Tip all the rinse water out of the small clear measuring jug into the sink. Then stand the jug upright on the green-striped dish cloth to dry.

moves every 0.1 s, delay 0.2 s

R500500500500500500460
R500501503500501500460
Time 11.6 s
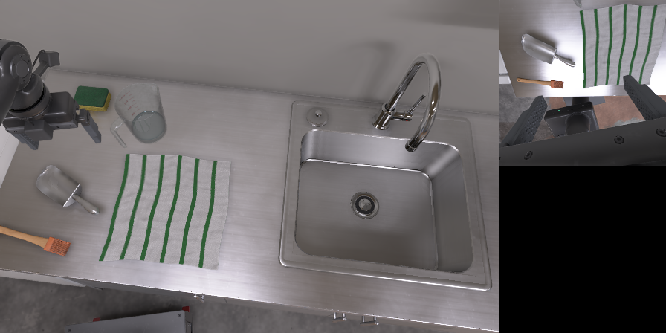C566 R410669338500600499599500513110e390623240

R500503507500502500460
R501507516500505500460
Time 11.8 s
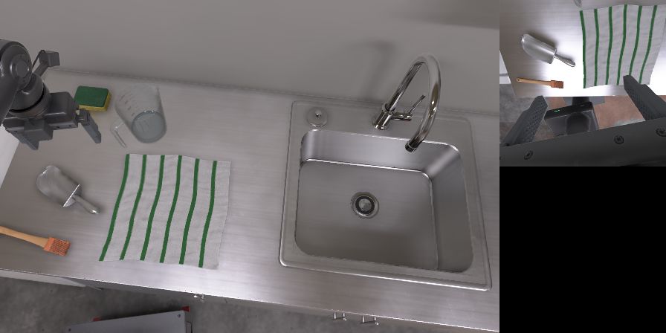C566 R410669338500600499599500513110e390623240

R502511527500509500460
R503516538500513501460
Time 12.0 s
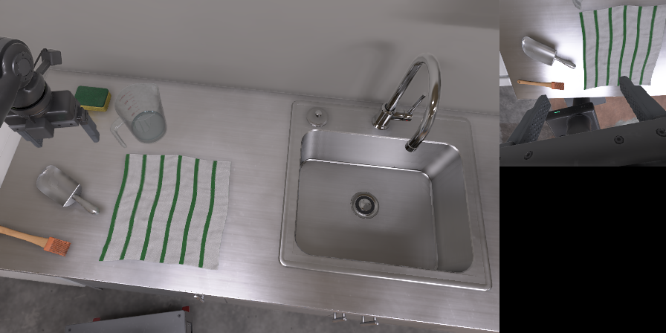C566 R410670340500600499599500511095e391624242

R504519545501515501465
R504522548501516500500
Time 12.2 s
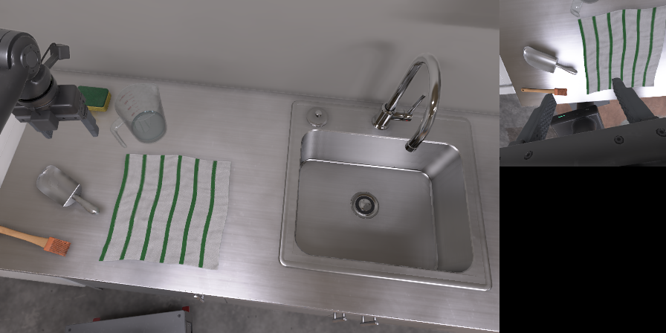C566 R410672346500600499600500503077e391625247

R504523548501516500500
R504523548501516500500
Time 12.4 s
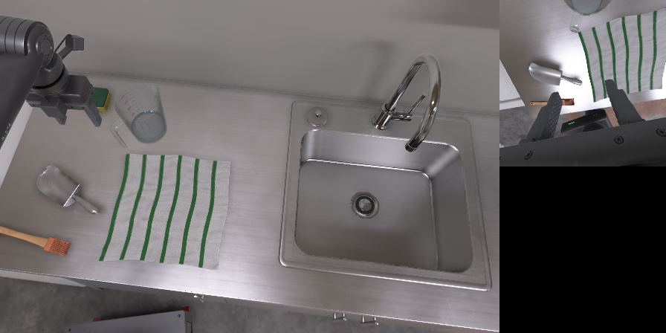C566 R411677356499600500600501492059e393628255

R504523548501517500500
R503525547501517500500
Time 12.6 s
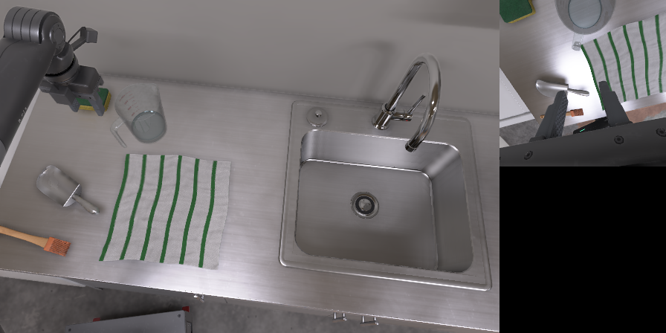C566 R412681366499600500598501480046e394632265

R503526546501516501500
R503527545501516501500
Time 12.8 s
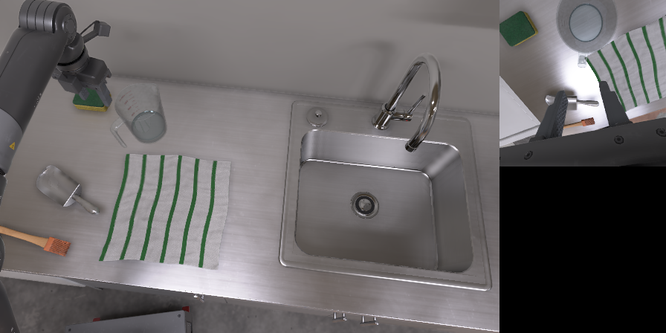C566 R413686376499600500595501468046e395638275

R503529544501516500500
R502528539501514500500
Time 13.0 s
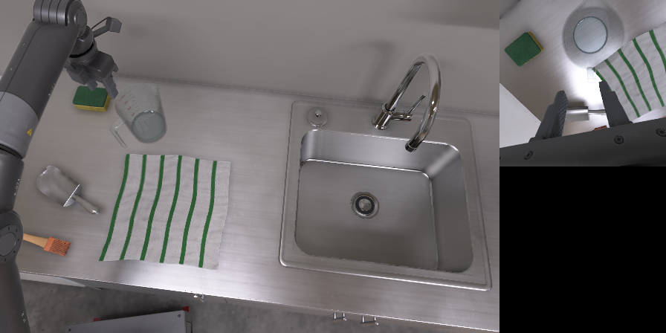C566 R413692386498600501590502457046e396645285

R502526533501512500500
R502519523501510500500
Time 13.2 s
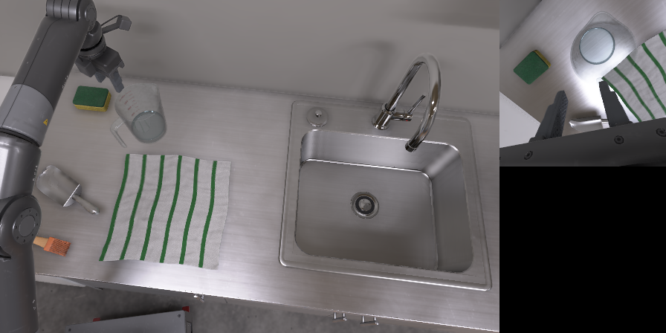C566 R414698395499600501585502447046e396653294

R501513514501506500500
R501505506501503500500
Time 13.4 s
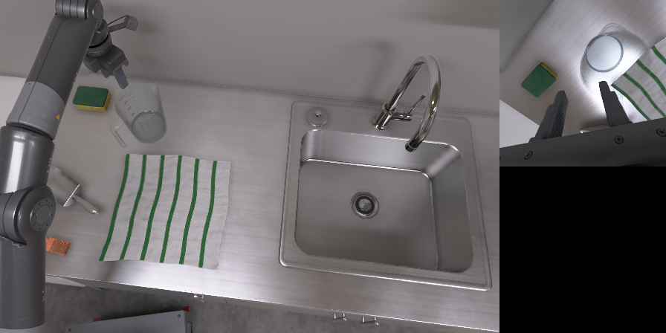C566 R414703401499600502580502440046e397662301

hold
hold
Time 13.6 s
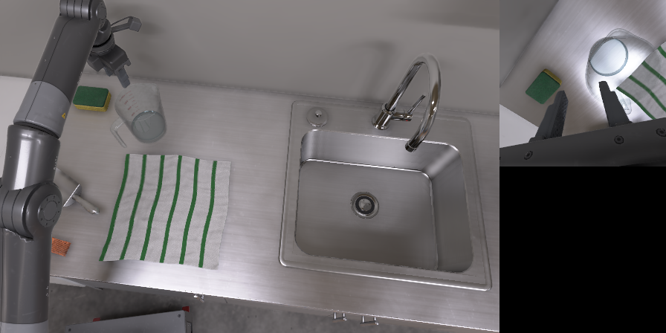C566 R415705403499600502578502437046e398666304

hold
hold
R500504499499500500500
